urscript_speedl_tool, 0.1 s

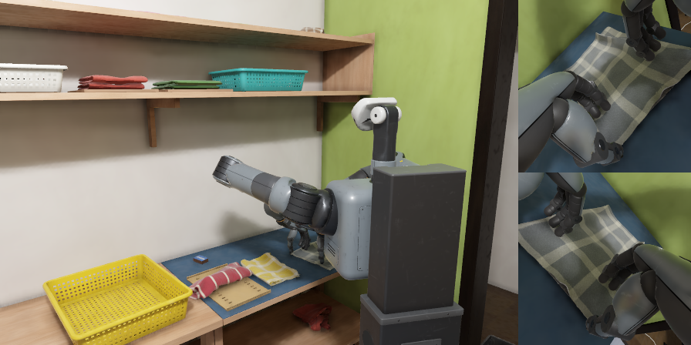R 251 623 1365, -1 100 0, 51 0 86, 50, tips 17 13 123, 27 80 125, 6 80 125, -16 80 121. L 155 628 1467, 0 100 -1, -87 -1 -49, 50, tips 17 -14 124, 27 -80 124, 6 -80 125, -16 -80 121. Base. Camera 663, 0 20 98, 100 2 0

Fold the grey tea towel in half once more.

speedl(in_tool([0.011, -0.005, 0.042, 0.00, 0.00, 0.00]), a=5) # right
rq_move(122) # right
set_thumb([0.000, 0.000, 0.000]) # right
set_index([0.000, 0.000, 0.000]) # right
set_middle([0.000, 0.000, 0.000]) # right
set_ring([0.000, 0.000, 0.000]) # right
speedl(in_tool([0.009, -0.001, 0.031, 0.09, 0.00, 0.00]), a=5) # left
rq_move(123) # left
set_thumb([0.000, 0.000, 0.000]) # left
set_index([0.000, 0.000, 0.000]) # left
set_middle([0.000, 0.000, 0.000]) # left
set_ring([0.000, 0.000, 0.000]) # left
set_base([0.000, 0.000, 0.00])
